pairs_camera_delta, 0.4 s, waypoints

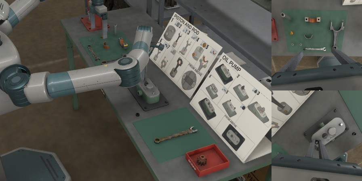R 36 -66 1859, -2 79 62, -38 56 -73, 16. L -209 -336 2065, -2 79 61, 55 52 -65, 128. Base. Camera 1958, 2 -79 -61

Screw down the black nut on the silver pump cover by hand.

R: position x=+0 y=+0 z=+0 rotation rx=-1.3 ry=+46.5 rz=+36.1 grip=-16 | L: position x=+0 y=+0 z=+0 rotation rx=+0.0 ry=-0.1 rz=+0.1 | base forward=+0 left=+0 turn_left=+0.0
